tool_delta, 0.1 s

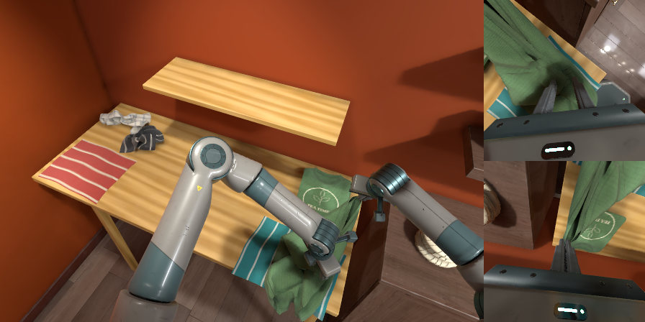R 415 803 578, 15 88 44, -95 0 32, 2. L 261 925 382, 19 98 7, 36 0 -93, 40. Base. Camera 983, 1 74 67, 100 -2 0

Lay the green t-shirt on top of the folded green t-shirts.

R500500500500500500498 L499500506
